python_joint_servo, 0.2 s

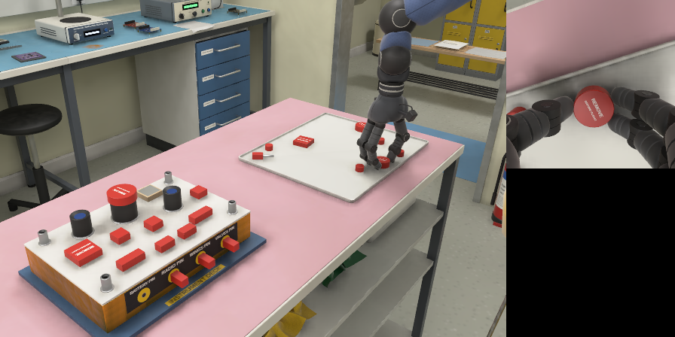R joints 83 72 -116 107 -60 -11 56, 563 -551 26, -1 0 -100, 41 91 0, 36, tips 0 -29 177, 15 30 178, -15 30 178. Torso joints 903. Base. Camera 108 608 616, 54 -70 -46, -79 -61 0
arm.servo_j([1.456, 1.262, -2.031, 1.872, -1.042, -0.192, 0.984])
arm.gripper.move(0.036)
arm.move_thumb(0.000, -0.029, 0.177)
arm.move_index(0.015, 0.030, 0.178)
arm.move_middle(-0.015, 0.030, 0.178)
torso.move(0.903)
base.move(0.000, 0.000, 0.000)

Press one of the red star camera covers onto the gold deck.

arm.servo_j([1.455, 1.261, -2.033, 1.871, -1.042, -0.195, 0.984])
arm.gripper.move(0.019)
arm.move_thumb(0.000, -0.015, 0.173)
arm.move_index(0.015, 0.021, 0.176)
arm.move_middle(-0.015, 0.020, 0.176)
